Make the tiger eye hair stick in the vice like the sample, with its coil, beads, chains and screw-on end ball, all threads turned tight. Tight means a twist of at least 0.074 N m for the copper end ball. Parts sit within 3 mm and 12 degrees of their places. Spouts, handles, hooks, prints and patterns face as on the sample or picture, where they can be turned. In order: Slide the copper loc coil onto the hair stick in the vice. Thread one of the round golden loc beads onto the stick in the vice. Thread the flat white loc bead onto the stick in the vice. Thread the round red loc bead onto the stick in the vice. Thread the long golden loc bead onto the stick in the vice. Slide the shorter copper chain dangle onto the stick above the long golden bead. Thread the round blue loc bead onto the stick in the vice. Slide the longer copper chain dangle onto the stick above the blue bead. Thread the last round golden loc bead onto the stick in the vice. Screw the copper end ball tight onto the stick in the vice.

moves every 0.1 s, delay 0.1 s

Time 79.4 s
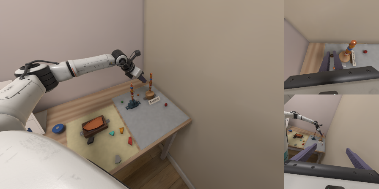C543 R597508238473534590589474537128e617558160 L502601395544578544570500428015e414548322 E528543

L479465465499486500500
L480466464499486500500
L480467464499486500500
L482471464499487500500
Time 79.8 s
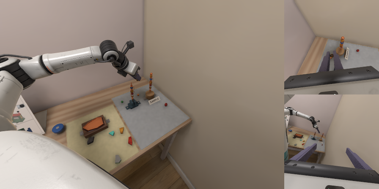C543 R597508238473534590589474537128e617558160 L493586379535578552583500444015e401541317 E528543

L484476467499489501500
L488487474499493501500
L492496483499496500500
L496500492
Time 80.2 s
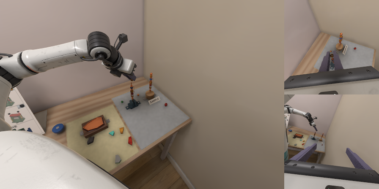C543 R597508238473534590589474537128e617558160 L487578366527578556590500456015e397538313 E528543

hold
hold
L500500500
hold
L500502500
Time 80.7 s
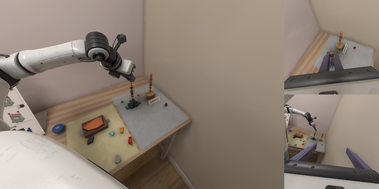C543 R597508238473534590589474537128e617558160 L486578365527579555590499457015e396538313 E528543

L500504500
L500505500
L500505500
L500505500
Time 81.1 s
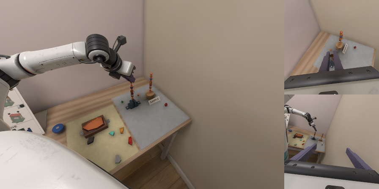C543 R597508238473534590589474537128e617558160 L486580365527579555590499457015e395538312 E528543

L500504500
L500504500
L500505500
L500505500
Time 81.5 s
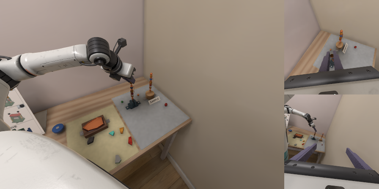C543 R597508238473534590589474537128e617558160 L486581365527579555590499457015e395539312 E528543

L500505500
L500505500
L500504500500500500513
L500502500
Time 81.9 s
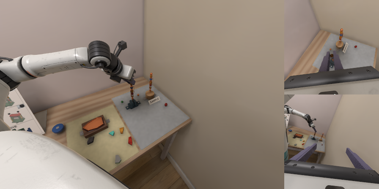C543 R597508238473534590589474537128e617558160 L486584365527579555590499457015e395540312 E528543

hold
hold
hold
hold
L504501507498502501500
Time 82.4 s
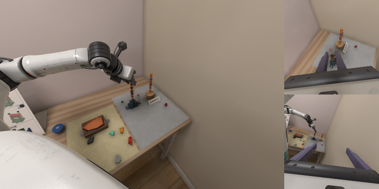C543 R597508238473534590589474537128e617558160 L486584365527579555590499457028e395540312 E528543

L508503516496504502500
L510509521493506504500
L510516523491508506500e521497515
L508519521490510507500e524500515
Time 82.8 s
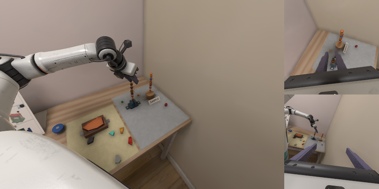C543 R597508238473534590589474537128e617558160 L490587372527584547587500451028e400540315 E528543

L506520519489511507500e524501514
L504522516489511508500e527502514
L503521515490511508500
L502523513490511509500
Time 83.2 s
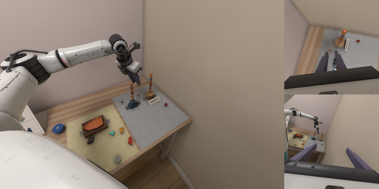C543 R597508238473534590589474537128e617558160 L492596380523593528578500437028e411540322 E528543

L501524511491510509500
L501525510492510510500
L500527510492511510500
L500529508492510510500
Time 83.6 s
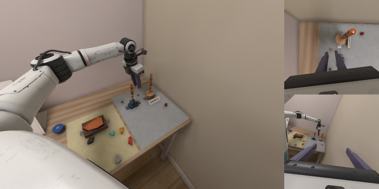C543 R597508238473534590589474537128e617558160 L493607385512599510566500425028e426542327 E528543

L500529506494508509500
L499525504496506507500
L499519503498504504500
L499510501499502502500
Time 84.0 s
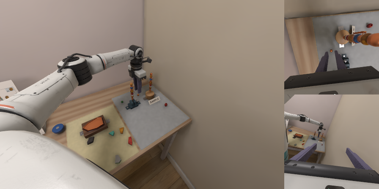C543 R597508238473534590589474537128e617558160 L493619387501600500557500418028e443546329 E528543

hold
L500500501
L500500501501500500500
hold
